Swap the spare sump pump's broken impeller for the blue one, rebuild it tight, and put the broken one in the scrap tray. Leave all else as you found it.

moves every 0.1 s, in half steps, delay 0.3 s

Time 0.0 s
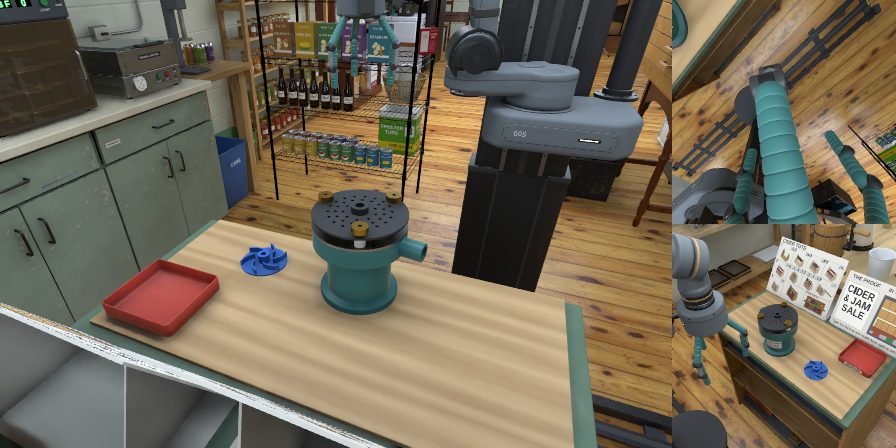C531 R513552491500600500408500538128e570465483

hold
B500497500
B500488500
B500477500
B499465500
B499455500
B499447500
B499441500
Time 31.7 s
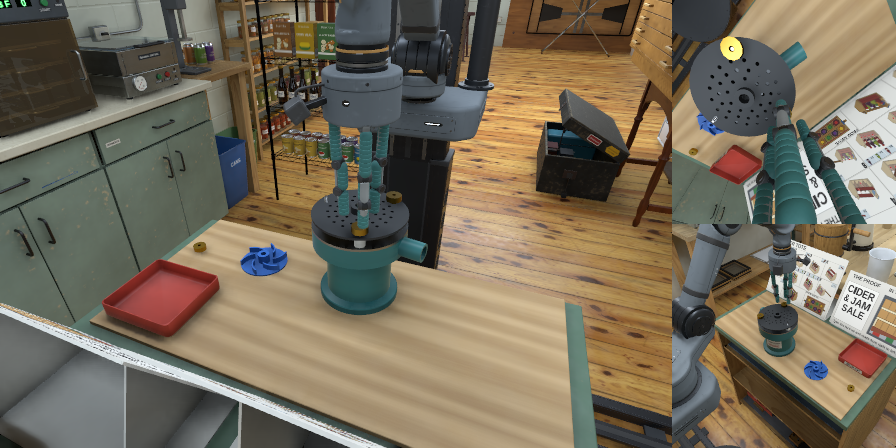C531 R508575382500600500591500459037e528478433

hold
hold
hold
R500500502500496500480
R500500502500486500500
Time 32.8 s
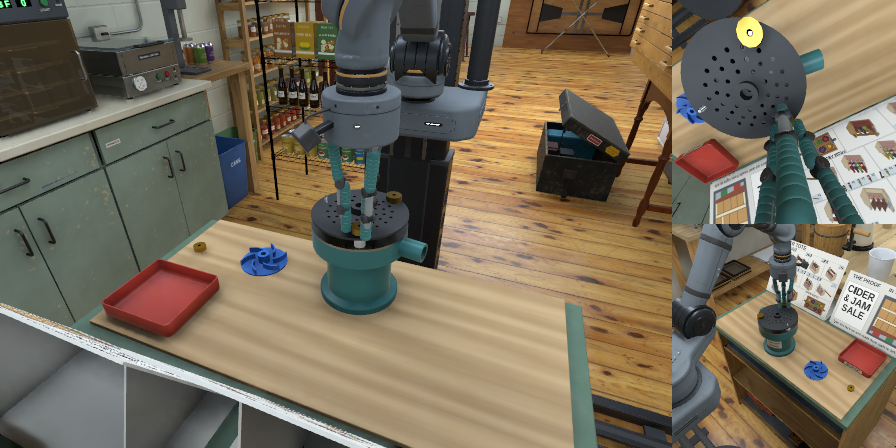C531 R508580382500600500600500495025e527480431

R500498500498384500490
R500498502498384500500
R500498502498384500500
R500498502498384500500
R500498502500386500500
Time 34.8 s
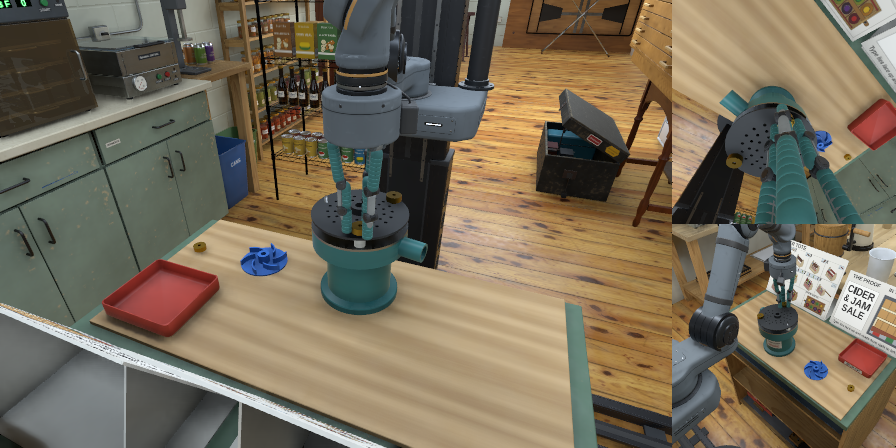C531 R508580382500600500458500409024e515479434

R498494502498386500500
R498494502498394500500
R498494500498432500500
hold
R498494500498496500500
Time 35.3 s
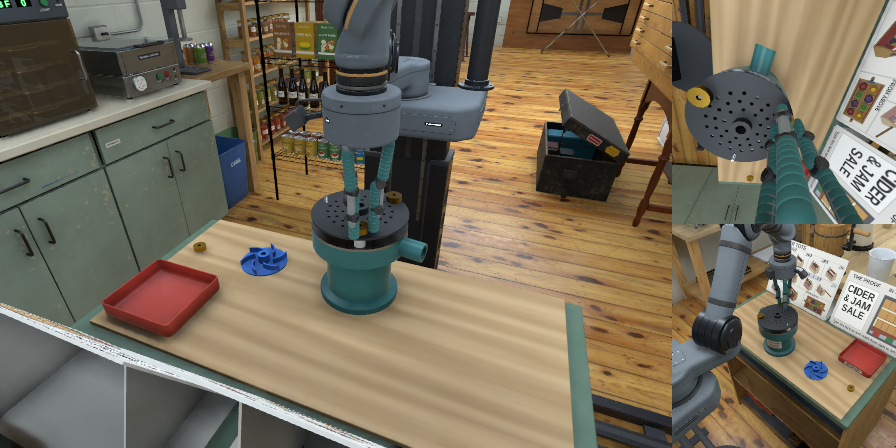C531 R508580382500600500560500420024e513480435

hold
hold
R498496500498504500510
R498498500498516500509
R498498500500556500500
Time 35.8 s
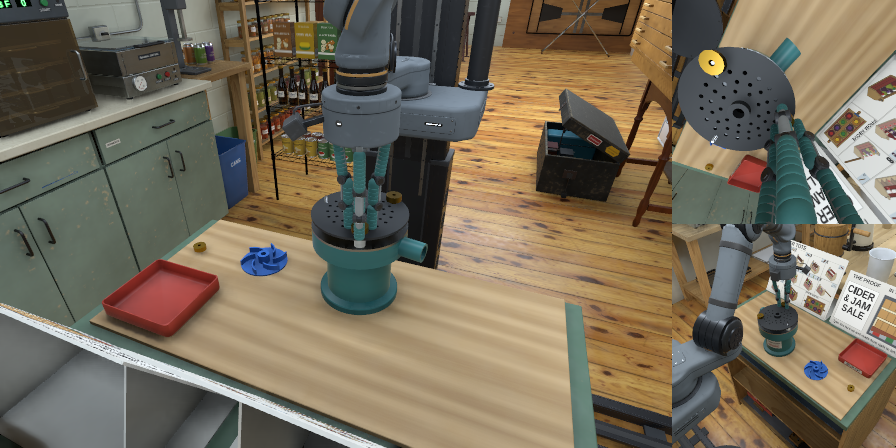C531 R508580382500600500581500442024e513480435

R500500500500596500500
R502502500500614500500
R502500500500618500500
R500498500500620500500
R500500500500620498500
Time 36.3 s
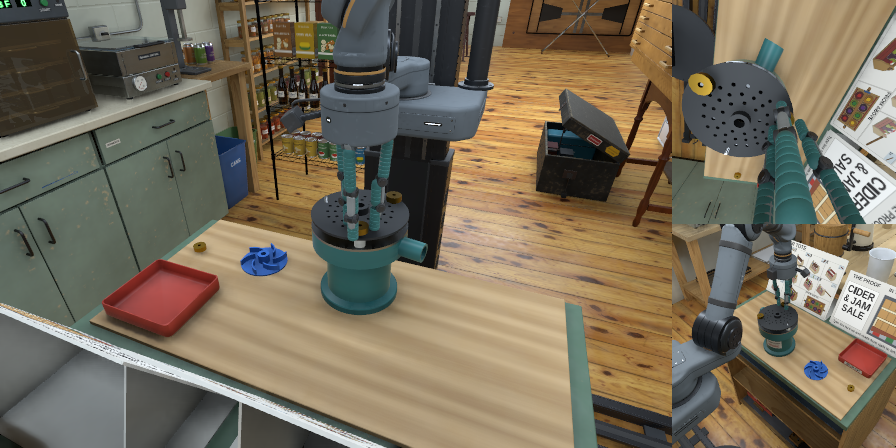C531 R507580382500600500553500415033e513480435

R500502500500618498500
R500500500502618500500
R502500500502620500500
R500500500500620500500
R500500500500618500500
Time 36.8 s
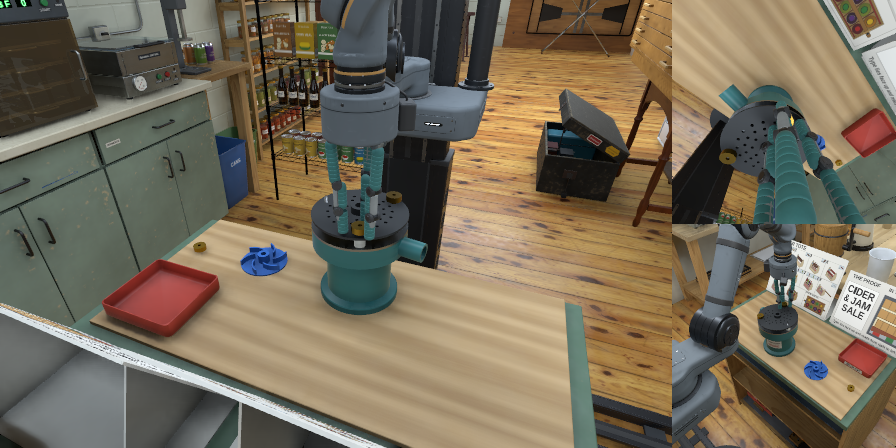C531 R507580382501600500457500410033e515479434

R500500500500618500500
R500500500502618500500
R500500500502618500500
R500500500500620500500
R500500500500620500500
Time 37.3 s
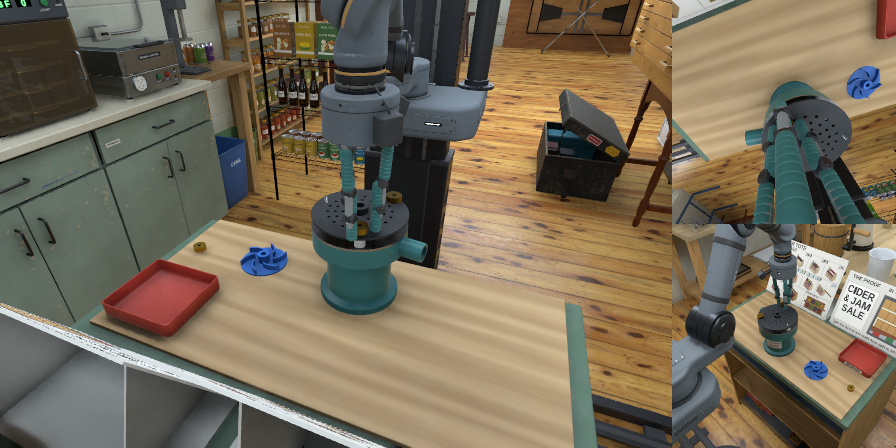C531 R507580382500600500400500509033e518478433

R500500500500618500500
R500500500500618500500
R500500500500620500500
R500500500502612500500
R500500500502568502500
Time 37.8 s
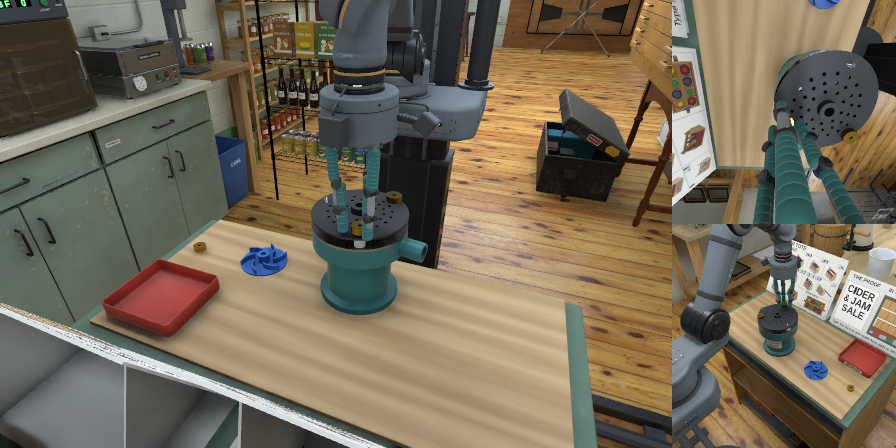C531 R507580382501600500464500593033e520478432

R500500500500524502500
hold
hold
R500500498500496500484
R502500498500484500500
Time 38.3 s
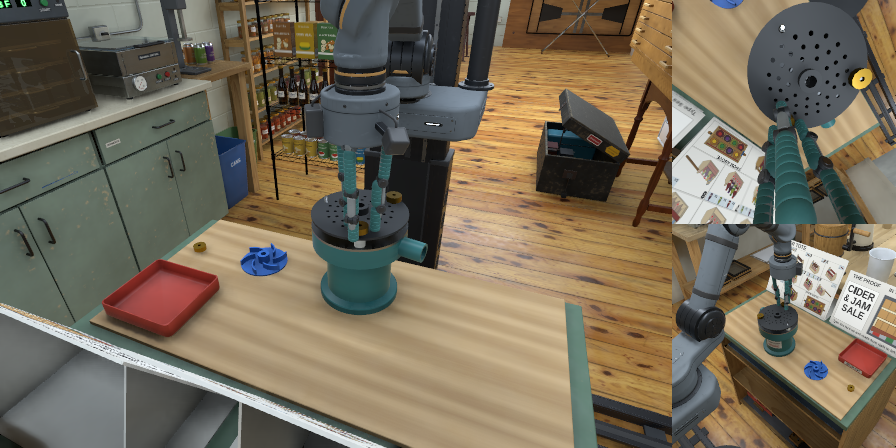C531 R507580382500600500538500592033e523478432

R500500500500446500500
R500500502500404500500
R498498502500384500500
R498498502500380500500
R498498502500380500500
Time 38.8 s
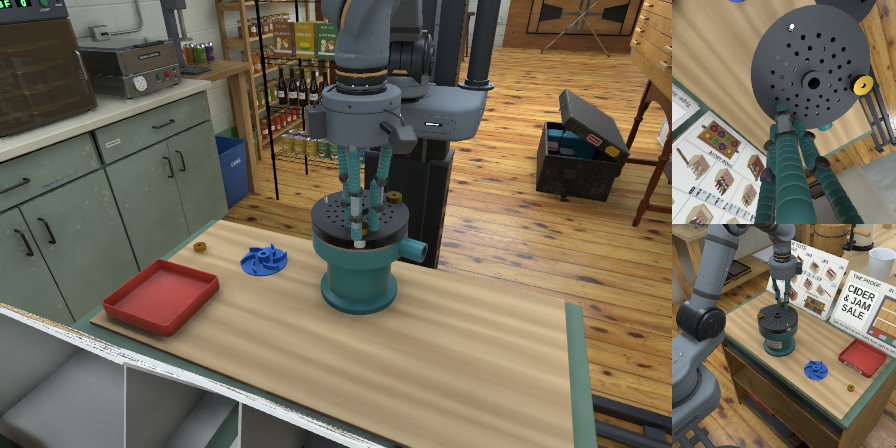C531 R508580382500600500521500598025e522478432

R498498502500380500490
R498498500498382500500
R498498500498382500500
R498496500498380500500
R498496500498380500500
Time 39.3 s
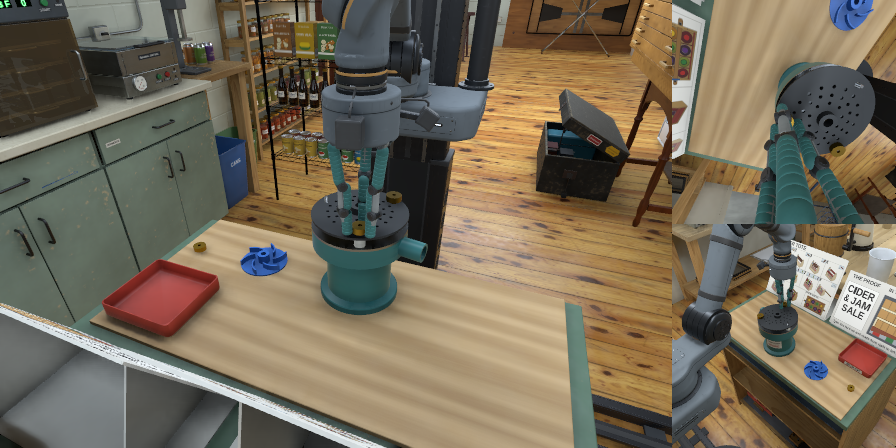C531 R508580382500600500422500563024e519478433

R498496500498382500500
R498496500498382500500
R498496500498382500500
R500496500498380500500
R500496500498380500500
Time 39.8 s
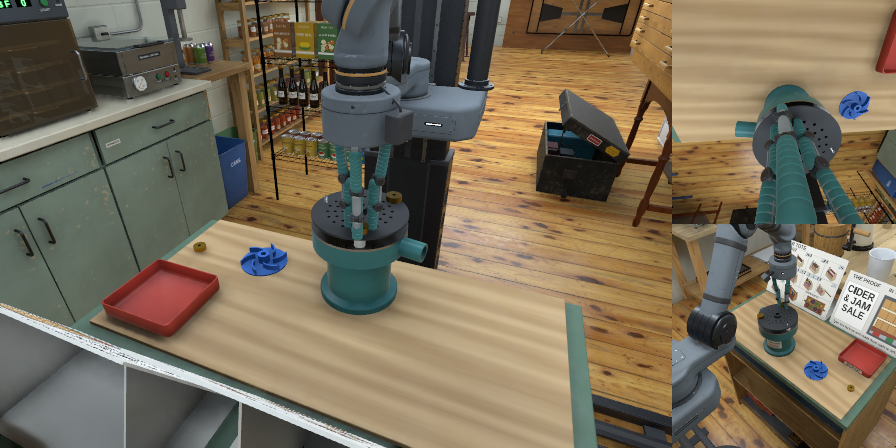C531 R507580382500600500405500469024e516479433

R500496502498382500500
R500496502498382500500
R500494502498380500500
R500494502498380500500
R500494502498388500500
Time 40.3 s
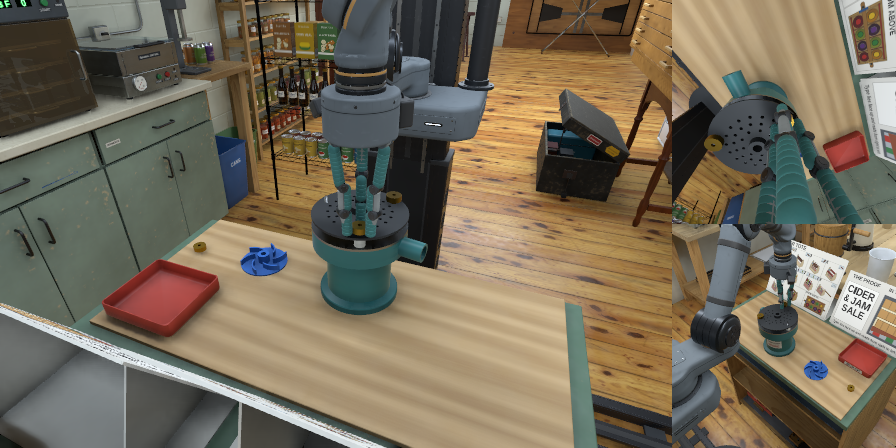C531 R507580382500600500497500400024e514479434

R500494502498430500500
hold
hold
R500494502500500500500
hold
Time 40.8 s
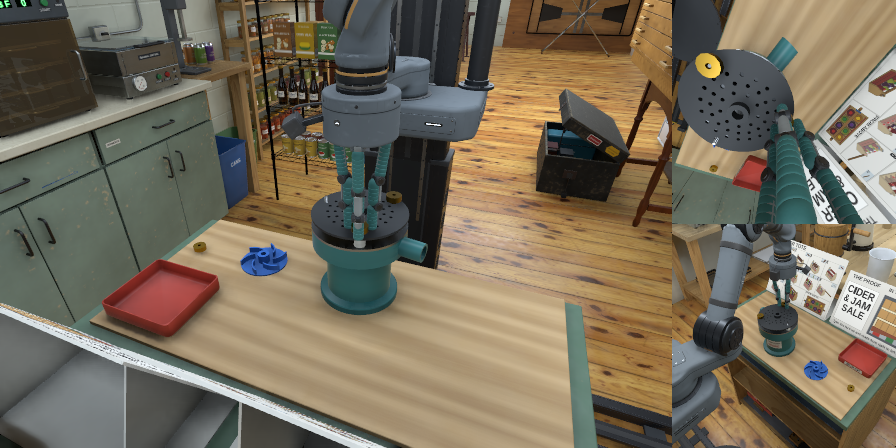C531 R507580382500600500580500441024e513480435

hold
R500496502500504500510
R500498502500514500509
R500498502500554500500
R500500502500596500500
R500502500500616498500
R500502500500618498500
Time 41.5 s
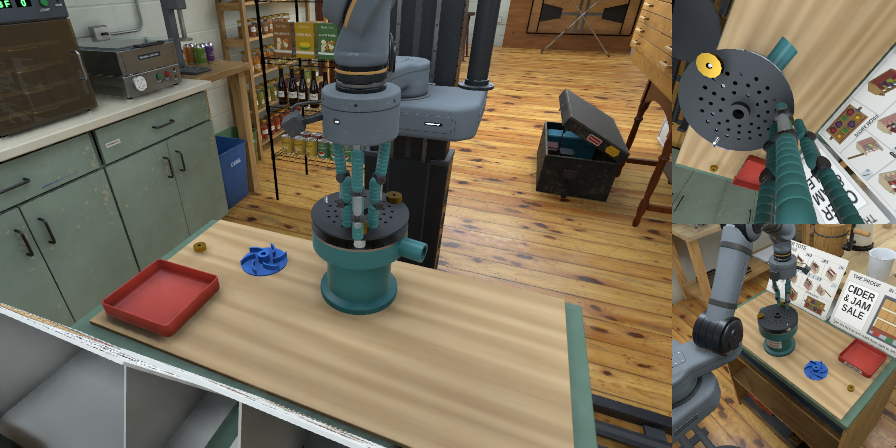C531 R507579382500600500575500434032e512480435

R500500500502618500500
R502500500502620500500
R502500500500620500500
R500500502500618500500
R498500500502618500500
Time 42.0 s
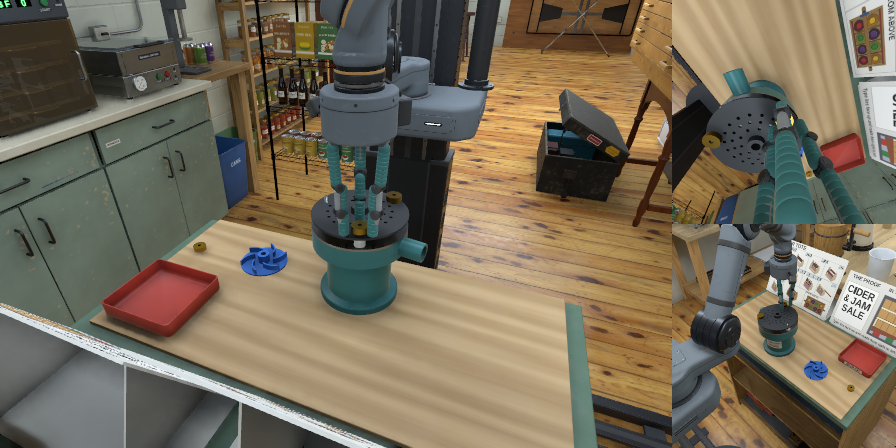C531 R507579382500600500479500402033e514479434

R500500500502618500500
R500500498500620500500
R500500500500620500500
R500500502500618500500
R500500500500618500500
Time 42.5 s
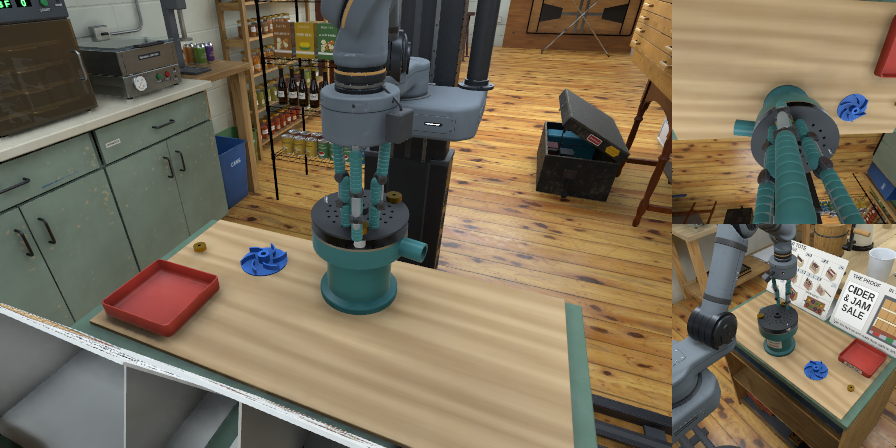C531 R507580382500600500403500476033e516478433

R502500500500620500500
R502500500502618500500
R500500500502618500500
R500500498500618500500
R500500500500620500500
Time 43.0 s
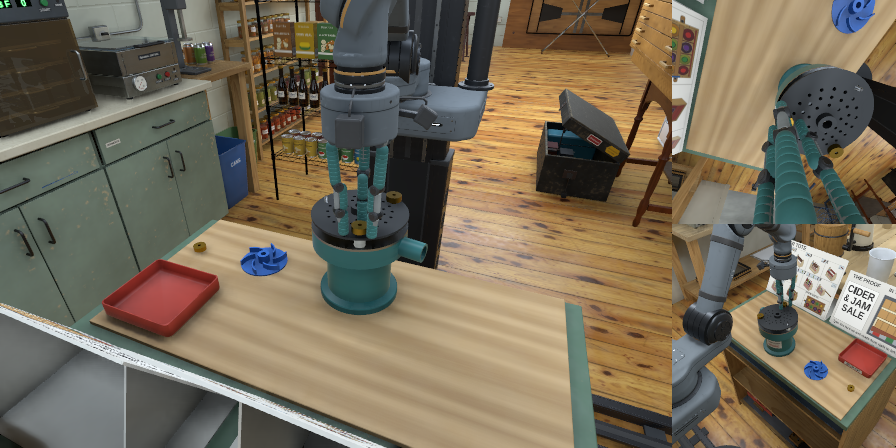C531 R507580382501600500436500577033e519478433

R500500500500612500500
R500500500500570502500
hold
hold
hold
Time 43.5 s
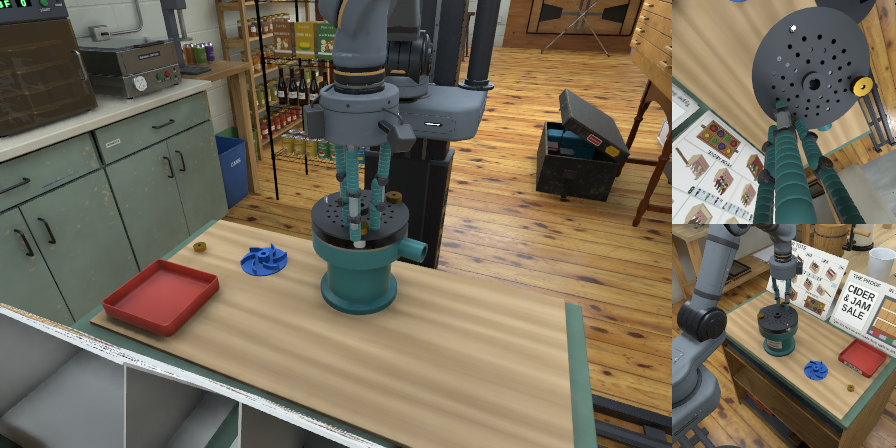C531 R507580382501600500534500594033e522478432

R500500500500496500484
R500500500500486500500
R500500500500446500500
R500500500500404500500
R500498500500384500500
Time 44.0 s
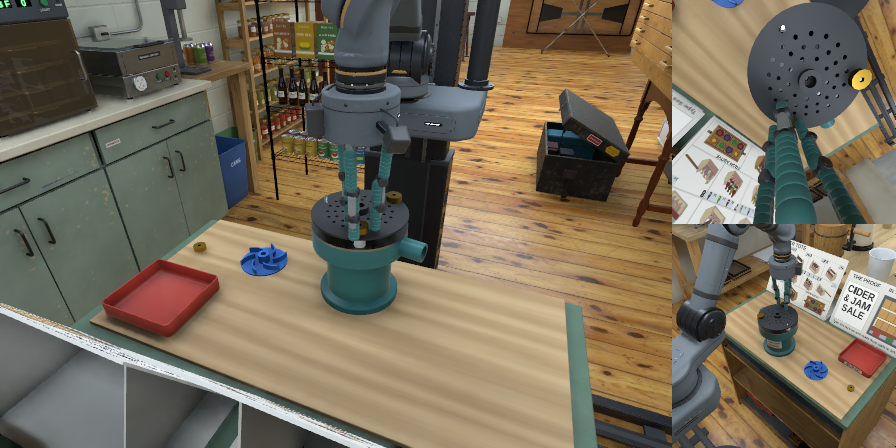C531 R507580382500600500536500593029e523478432

R500498500500382500500
R500498500500382500490
R500498502500380500500
R500498502500380500500
R500498502500382500500
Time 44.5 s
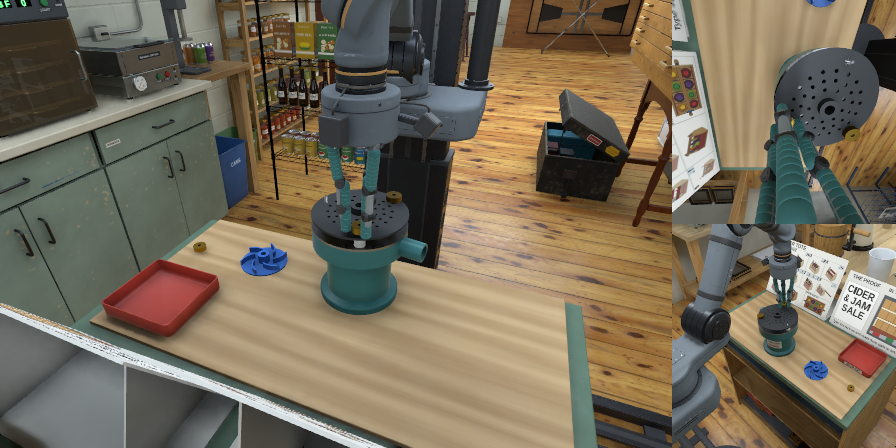C531 R507580382500600500448500585024e520478433

R500498502500382500500
R500496502498380500500
R500496502498380500500
R500496502498382500500
R498496502498382500500
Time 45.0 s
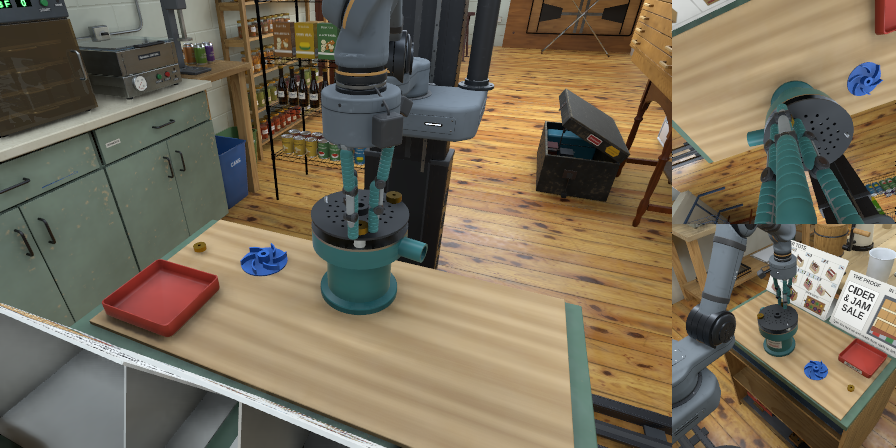C531 R507580382500600500400500491024e517478433

R498496502498380500500
R498496502498380500500
R498496502498382500500
R498496502498382500500
R498494502498380500500
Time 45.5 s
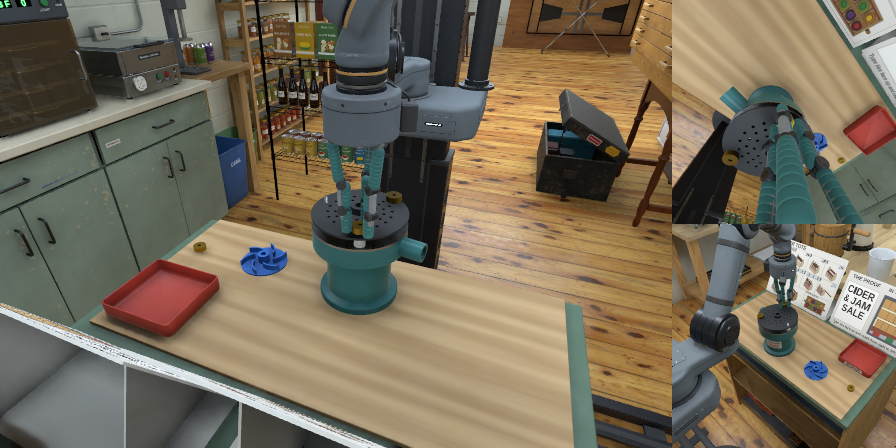C531 R508580382500600500465500406024e515479434

R498494502498380500500
R498494502498390500500
R498494502498432500500
R498494502498474500500
hold
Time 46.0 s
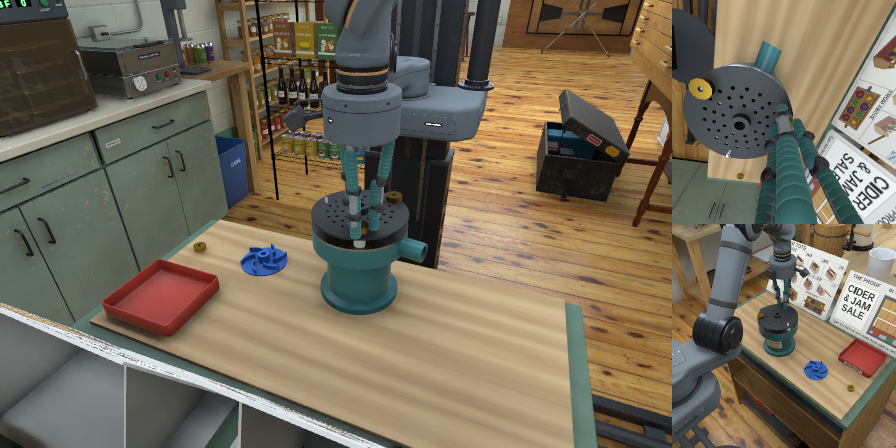C531 R508580382500600501568500426024e513480435

hold
R498496502498506500510
R498498502498516500509
R498498502500556500500
R498500500500596500500
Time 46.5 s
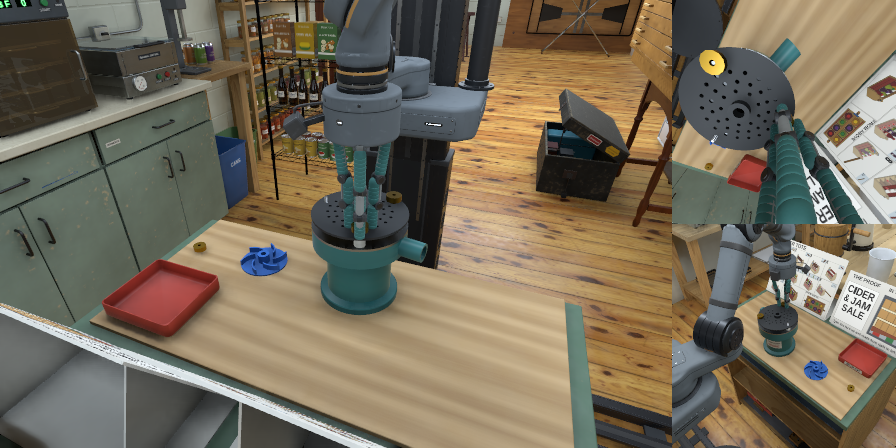C531 R508580382500600500582500442024e512480435

R500500498500616500500
R500500498500620500500
R500500500500620500500
R500500500500618500500
R500500500500618498500
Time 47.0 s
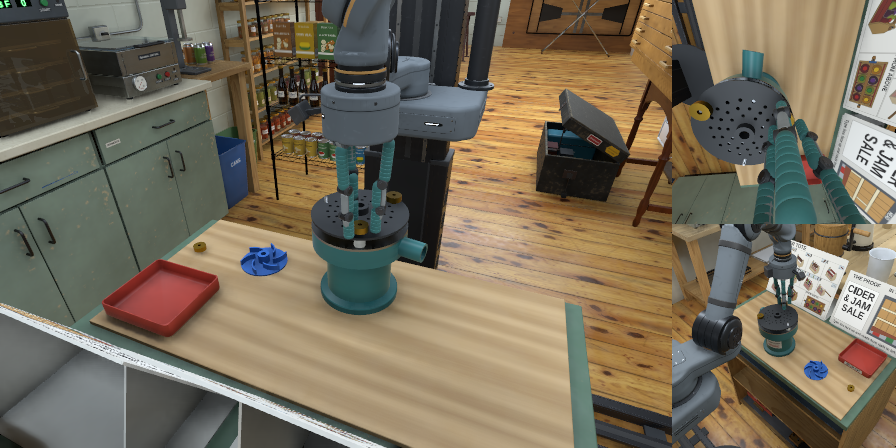C531 R507579382500600500522500403033e513479435

R500502500502618498500
R500500500502618500500
R500500500500620500500
R500500500500620500500
R500500500500618500500
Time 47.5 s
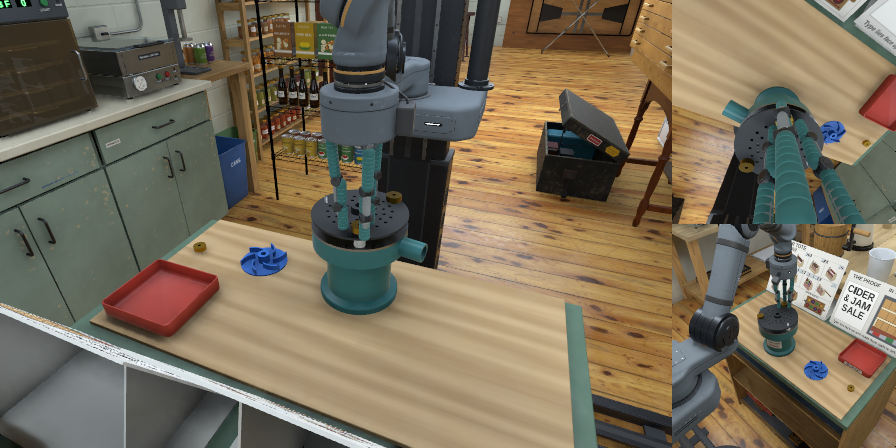C531 R507579382501600500423501436033e515479434

R502500500502618500500
R502500500502618500500
R500500500500620500500
R500500500500620500500
R500500500500618500500
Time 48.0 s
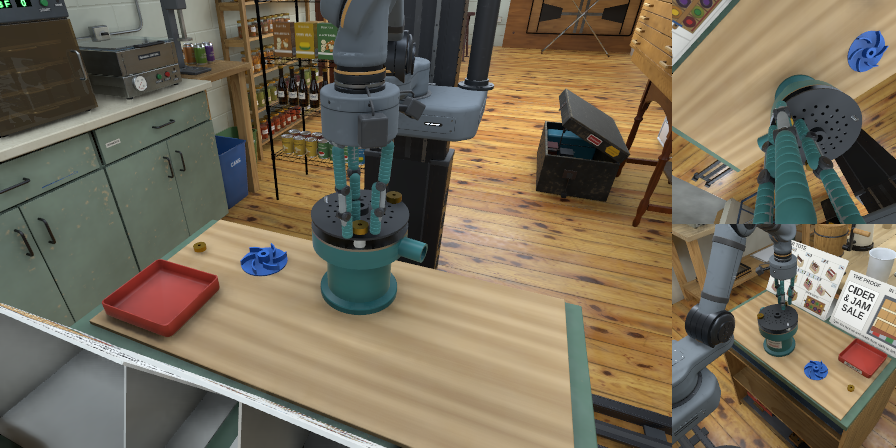C531 R507579382501600500409500541033e518478433

R500500500502618500500
R500500500502618500500
R500500500500620502500
R500500500500620502500
R500500500500610500500
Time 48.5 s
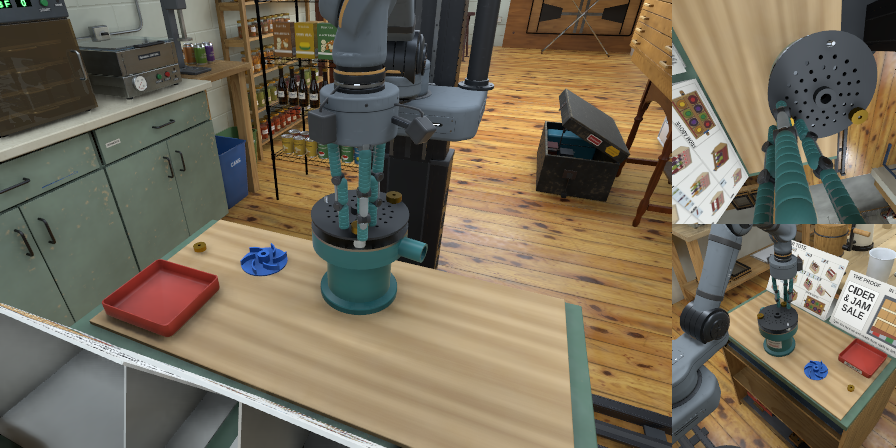C531 R507580382501600500497500600033e520478432

R500500500500568500500
R500500500502526500500
hold
hold
R500500500500494500484
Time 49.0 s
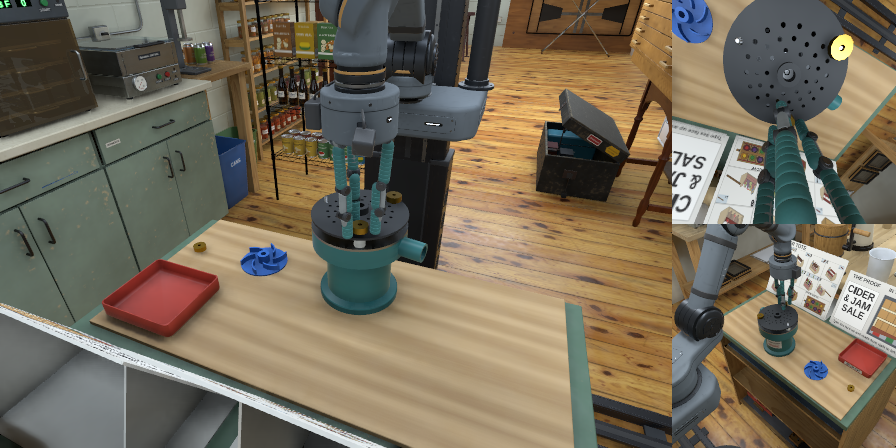C531 R507580382501600500574500567033e523478432

R500500500500484500500
R500500500498446500500
R498500500498404502500
R498500500500384500500
R498498500500380500500
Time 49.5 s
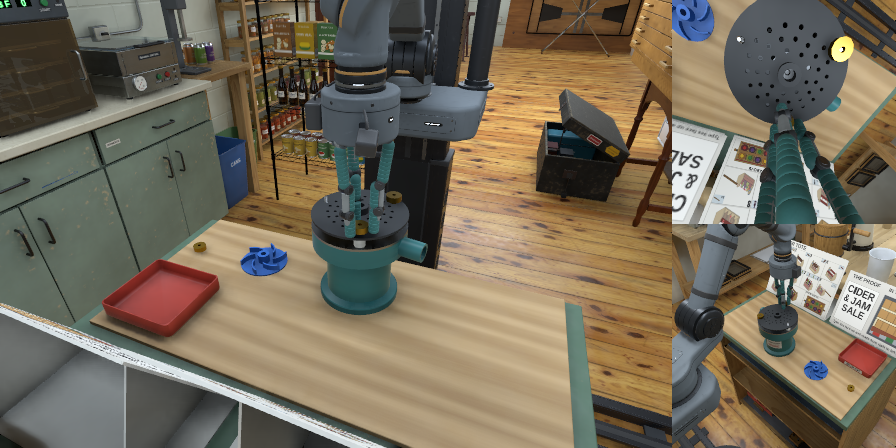C531 R508580382501600500568499574026e523478432

R498498500500380500490
R498498500498382500500
R498498500498382500500
R500498500498382500500
R500498500500380500500
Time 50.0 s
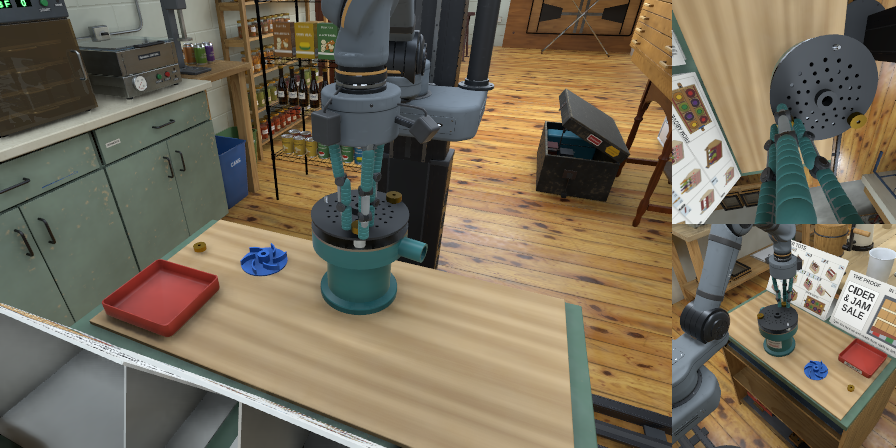C531 R507579382500600501467500594024e521478432

R500498502500380500500
R500498502498382500500
R500496502498382500500
R500496502498380500500
R500496502500380500500
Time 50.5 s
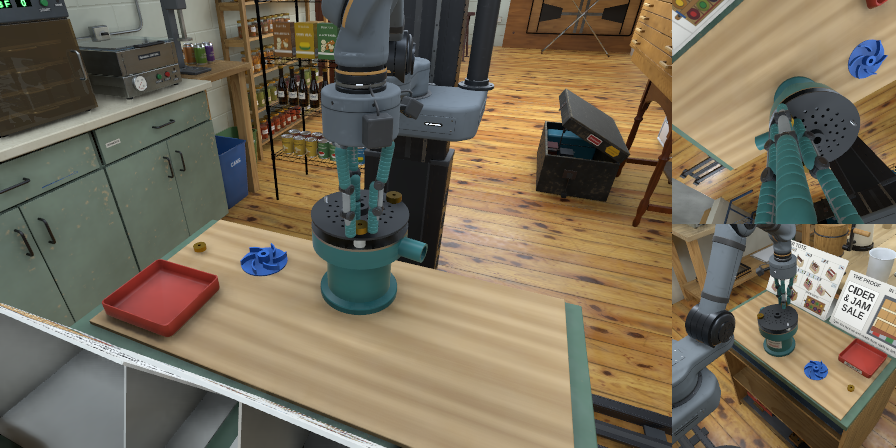C531 R507579382500600500403500523024e518478433

R500496502500382500500
R500496502500382500500
R498496502500380500500
R498496502498380500500
R498496502498382500500
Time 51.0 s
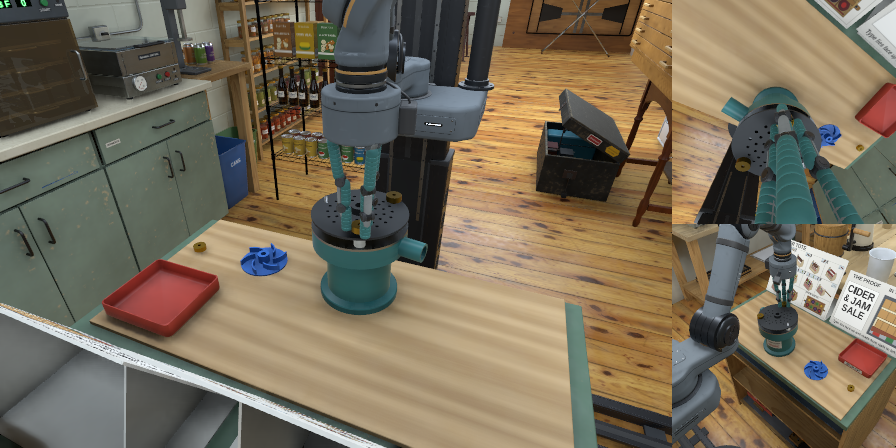C531 R508579382500600500444500417024e515479434

R498496502500382500500
R498494502500380500500
R498494502498388500500
R498498502498430500500
hold
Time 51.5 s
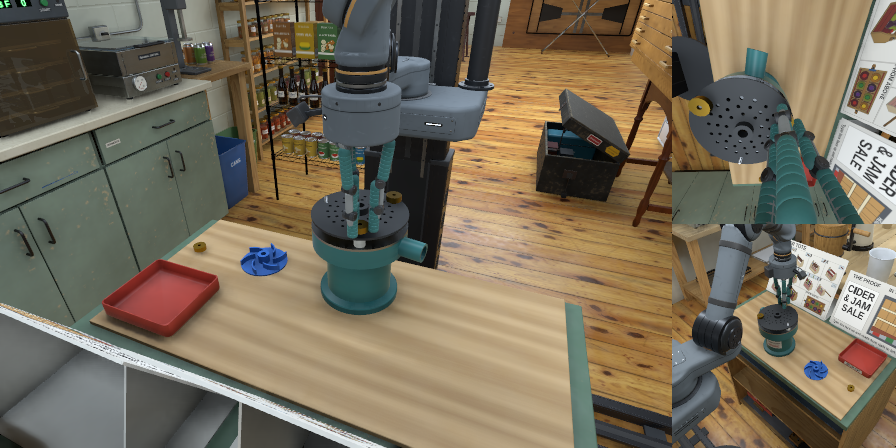C531 R508579382500600500550500413024e513480435

hold
hold
R498484502502504500500
R496466501502514500500
R483464505500550500500
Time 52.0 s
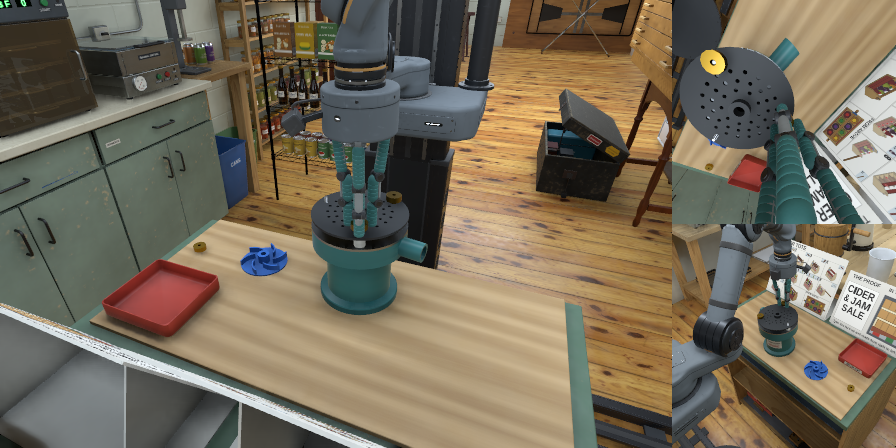C531 R507579382501600500581499442024e512480436

R470474509500586500500
R449486513502606500500
R434494517502612500500
R426498519500614500500
R423500521500614500500
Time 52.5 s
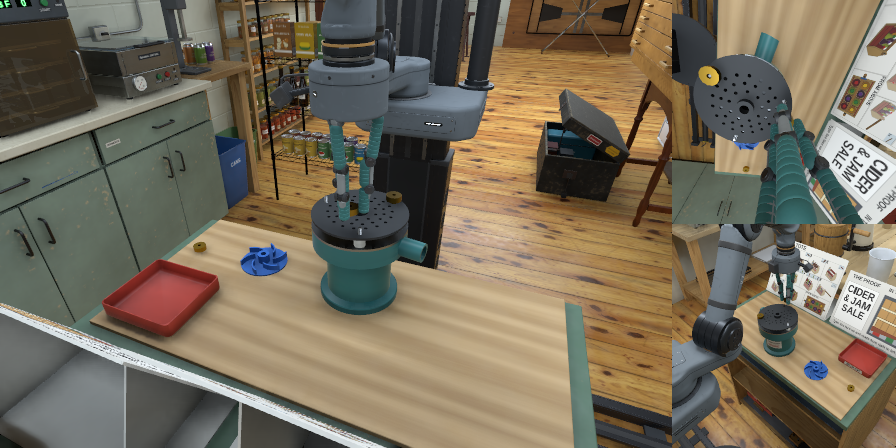C531 R504572383501600500556499417024e511478438

R421504521502614500500
R424510519502616500500
R428522518500616502500
R432534517500614502500
R442550516500614500500
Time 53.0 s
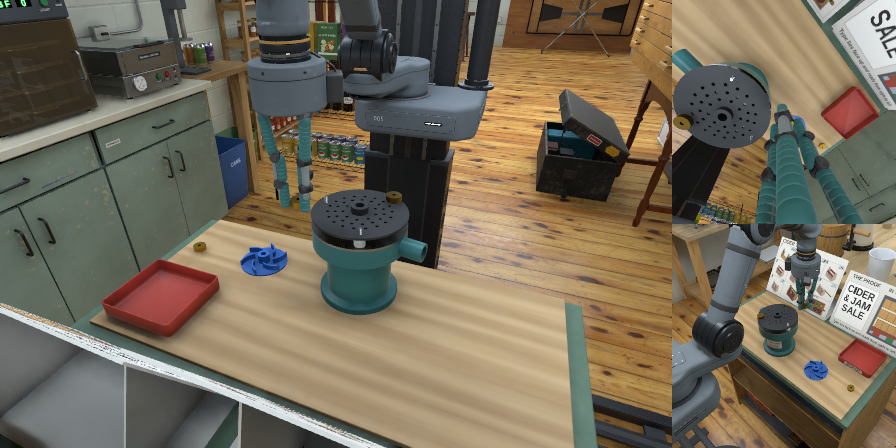C531 R482572389501600500445501416024e502478440

R451560512500614500500
R462568510502614502500
R470572507502616502500
R474574508500616502500
R475574506500614502500
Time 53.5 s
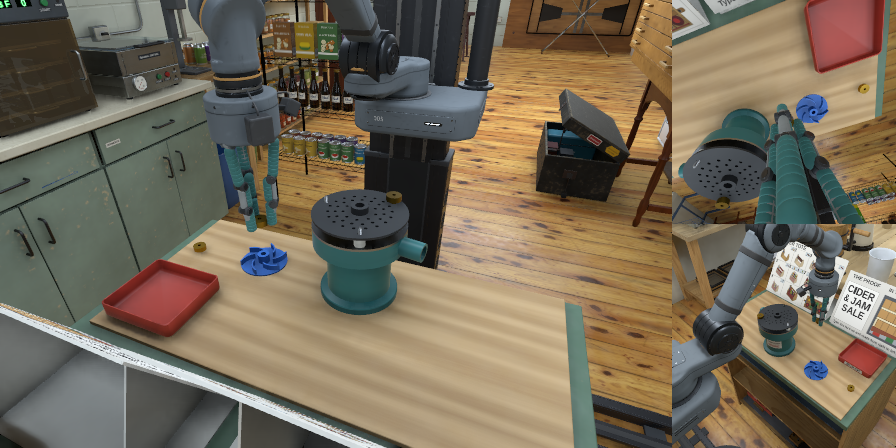C531 R466584393501600500400501509024e493482438

R477576506498614502500
R479576504500608502500
R487572504500568502500
R494564501
R498554500
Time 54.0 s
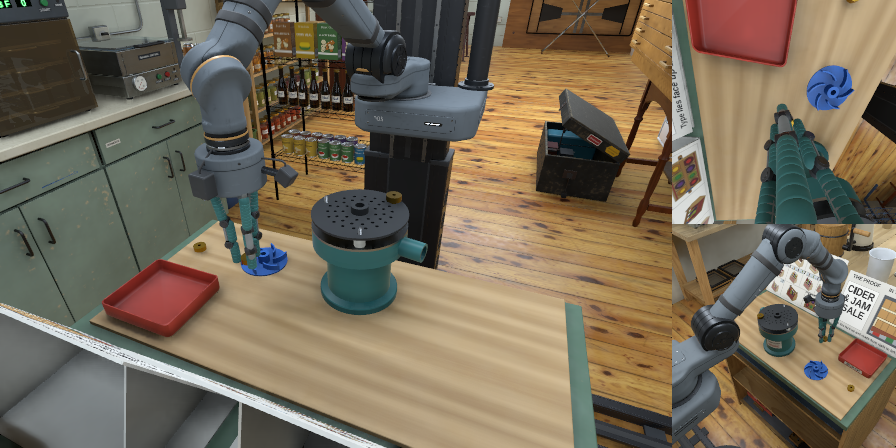C531 R459605395501600501460500592024e487492431

R500544500
R500534500
R500522498
R500510498
hold
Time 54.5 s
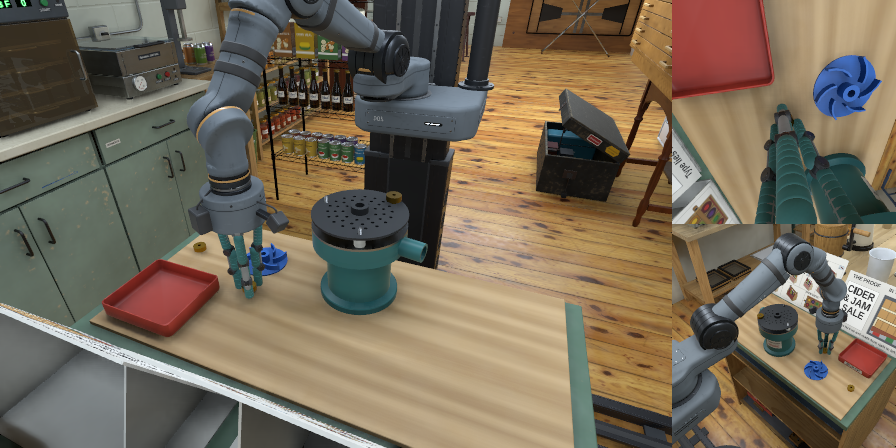C531 R458620395500600500479500598024e483502426

hold
R500506498500500500513
hold
hold
hold
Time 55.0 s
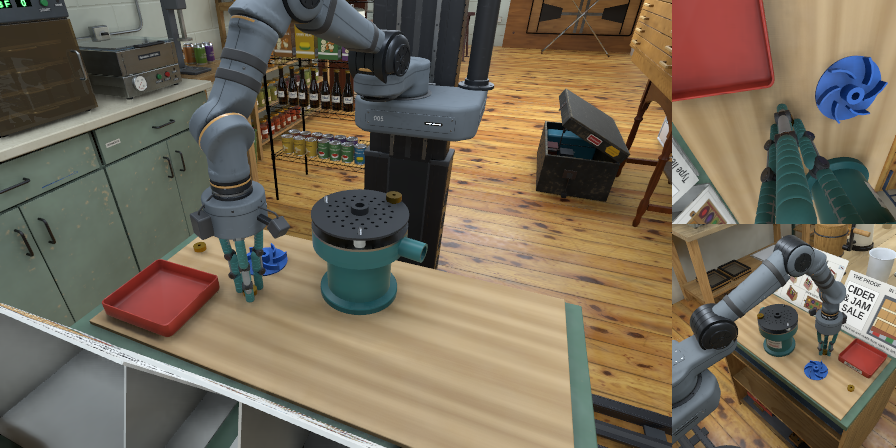C531 R458622396500600500479500598024e482504425

hold
hold
R500490500
R500472500
R500444500
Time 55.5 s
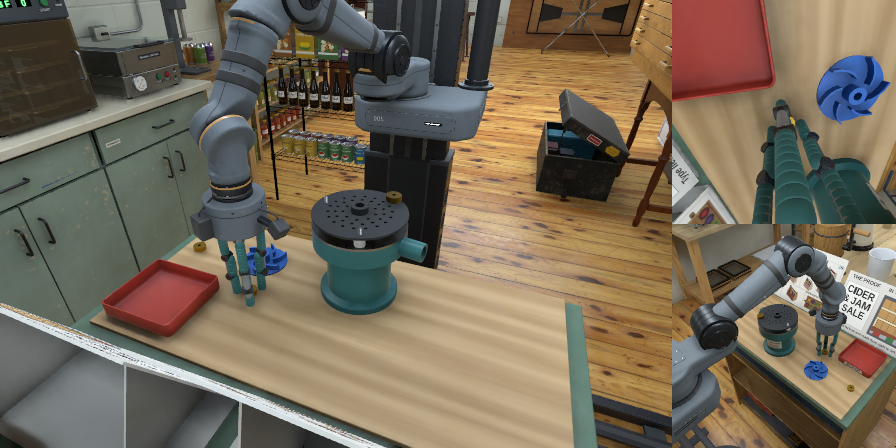C531 R458623395500600500479500598037e482504425

R504418503
R512396502500518498500
R524382504500552498500
R535374506500574498500
R543374508502580498500
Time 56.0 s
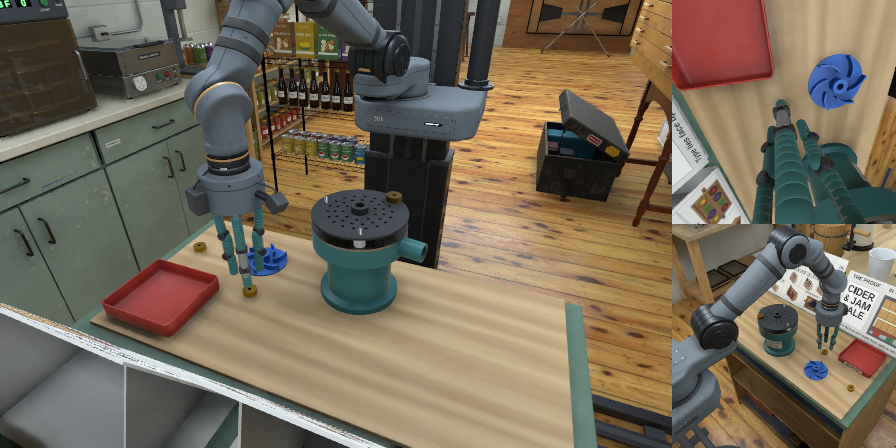C531 R458609395500600500480500598037e485496429

R561388511502582498500
R587412515502582498500
R612444520502582498500
R628474522504582499500
R634494523504582499500
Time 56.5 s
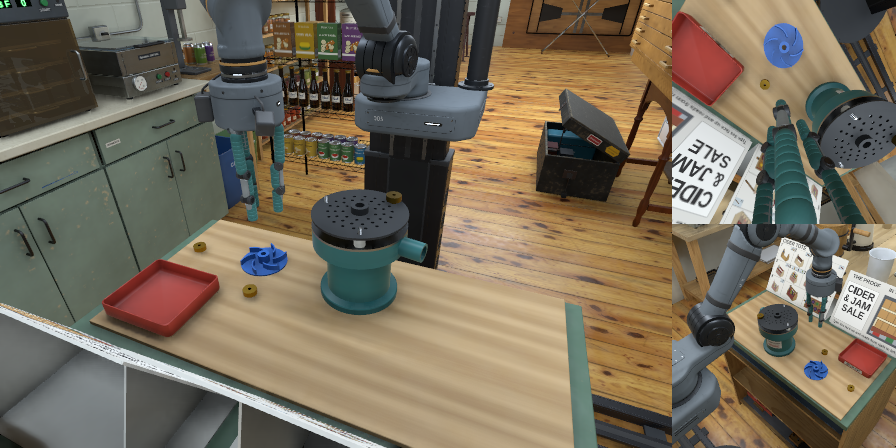C531 R470577398500600499547501588037e500479440

R634500523502582498500
R628500524502582498500
R620500523502582498500
R597504517502582498500
R565508511502582498500
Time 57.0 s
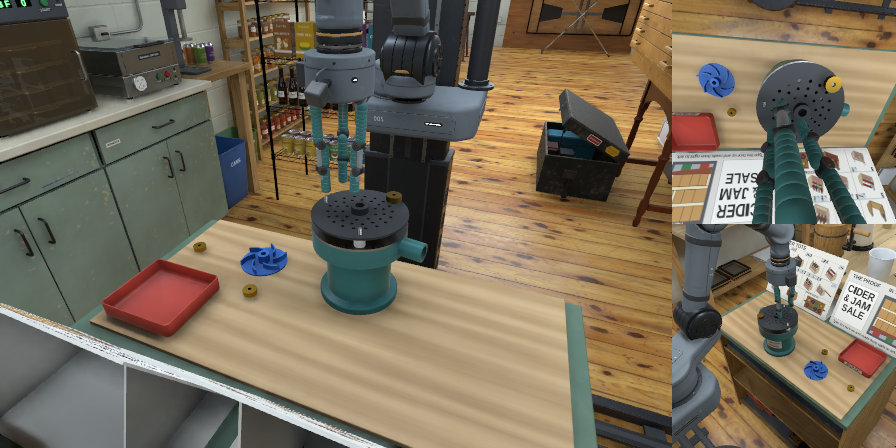C531 R501572403500600499592501539037e526469449

R533508506502562498500
R514504502502530498500
hold
hold
R500520500
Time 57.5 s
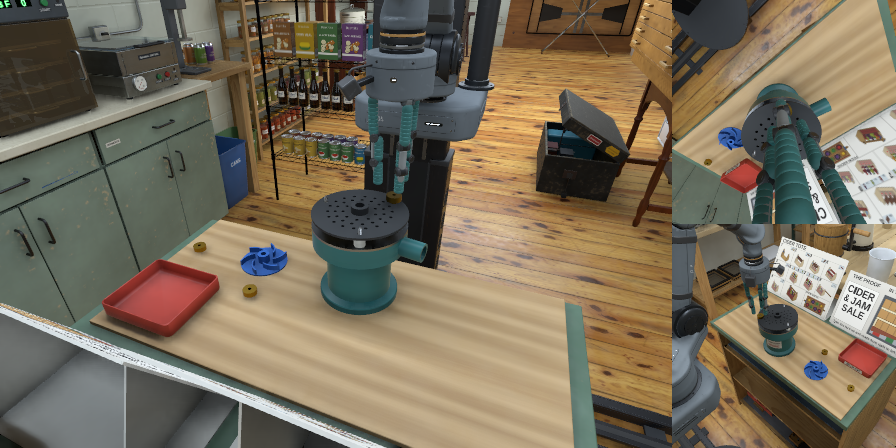C531 R523573407500600500594500467037e541468454

R500538500
R500536500
R500524500
hold
hold
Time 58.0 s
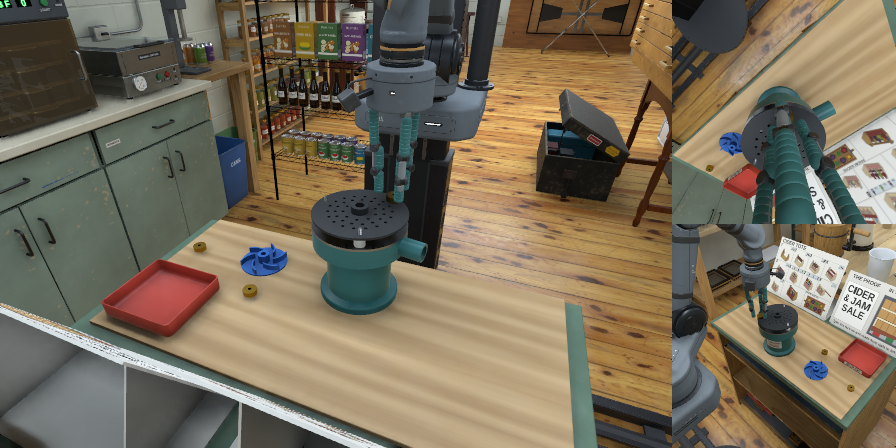C531 R523578407500600501594500466037e541469451

R500500498
hold
R500500500500500500480
R500500500500498500500
R500500500500486500500
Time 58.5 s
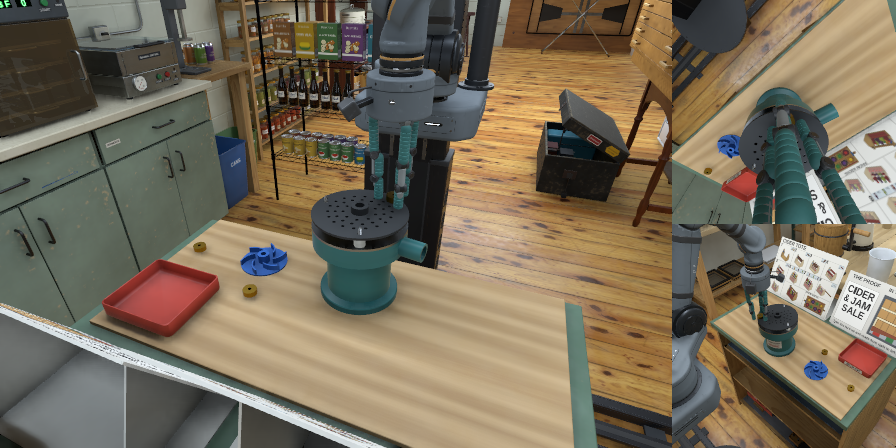C531 R523580407500600500594500466037e540469450

R500500500500448500500
R500500500500410500500
R500500500498392500500
R500498500498390500500
R500498500498390500490
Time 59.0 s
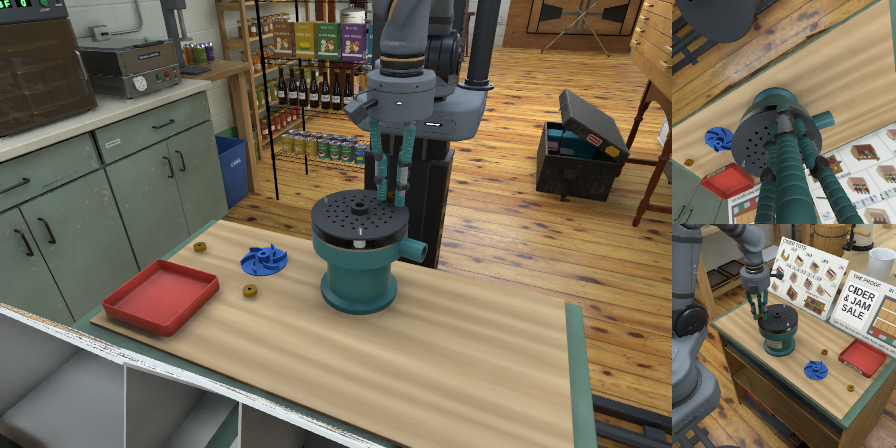C531 R524580407500600500599500483025e540469450

R500498500498388500500
R500498500498388500500
R500498500498390500500
R500498500498390500500
R500498500500388500500
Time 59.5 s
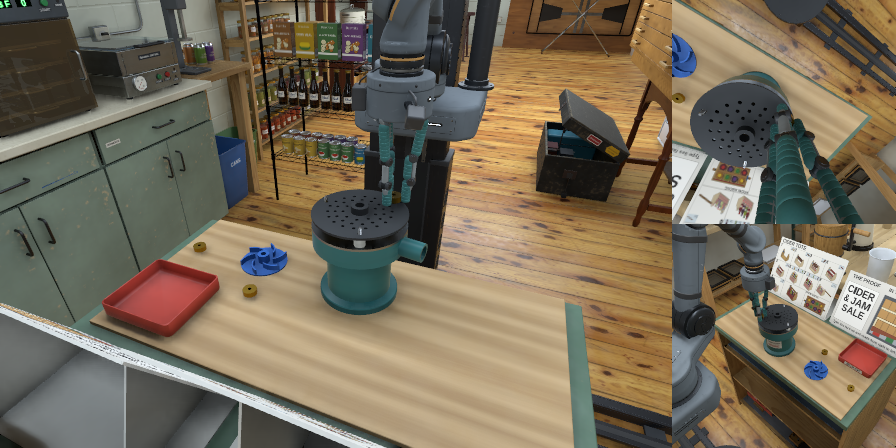C531 R523580407500600500558500582024e537468450

R502498500500388500500
R502498502500390500500
R502498502500390500500
R502498502500388500500
R500498502500388500500
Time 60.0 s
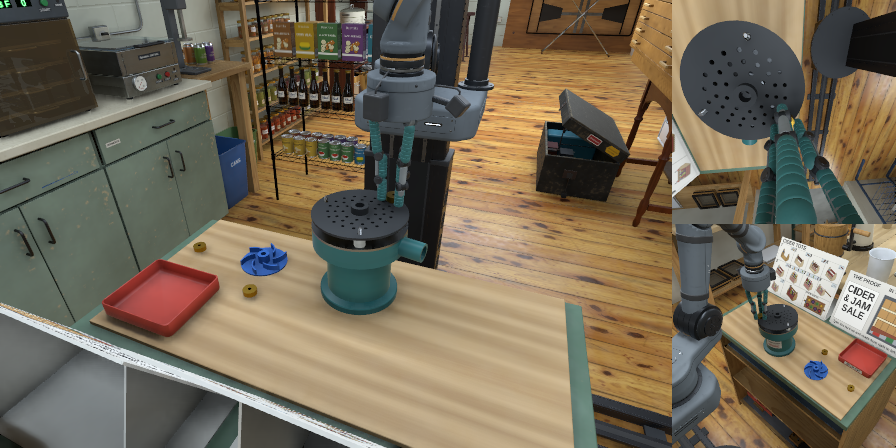C531 R523580407500600500468500595024e533468451

R500496502500390500500
R500496502500390500500
R500496502500388500500
R500496502500388500500
R500496502500390500500
